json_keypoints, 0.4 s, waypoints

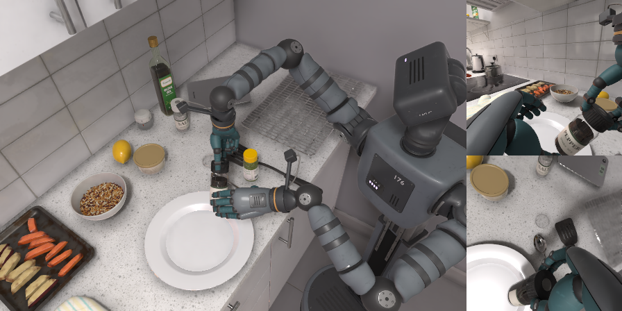R 434 -321 180, 36 43 -83, -46 -69 -56, 42, tips 15 18 124, 24 74 125, 6 76 125, -10 43 56, -22 42 51. L 460 -214 171, 14 -70 -71, -92 17 -35, 72, tips 15 -3 125, 21 -91 126, 4 -90 125, -12 -91 122, -28 -92 108. Camera 705 294 947, -31 -60 -74, -85 52 -6
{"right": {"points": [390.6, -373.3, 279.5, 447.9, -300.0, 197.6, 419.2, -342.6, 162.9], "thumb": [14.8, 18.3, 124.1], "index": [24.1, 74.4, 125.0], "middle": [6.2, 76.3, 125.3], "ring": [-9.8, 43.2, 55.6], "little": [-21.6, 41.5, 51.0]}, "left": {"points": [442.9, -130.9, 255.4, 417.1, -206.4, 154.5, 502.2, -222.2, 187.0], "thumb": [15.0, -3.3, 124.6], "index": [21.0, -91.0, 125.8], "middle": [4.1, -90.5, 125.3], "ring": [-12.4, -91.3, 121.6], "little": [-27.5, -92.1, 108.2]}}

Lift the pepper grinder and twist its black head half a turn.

{"right": {"points": [394.0, -349.8, 277.6, 450.3, -277.6, 196.6, 429.3, -308.5, 168.0], "thumb": [16.7, 51.3, 114.2], "index": [21.8, 58.6, 121.1], "middle": [5.4, 58.0, 119.4], "ring": [-10.0, 43.5, 55.3], "little": [-20.9, 40.7, 51.8]}, "left": {"points": [442.8, -171.8, 235.3, 419.5, -244.4, 131.6, 504.0, -261.3, 166.1], "thumb": [15.2, -2.5, 124.3], "index": [21.0, -91.1, 125.1], "middle": [4.1, -90.4, 125.3], "ring": [-12.5, -90.8, 121.6], "little": [-27.5, -92.3, 108.3]}}
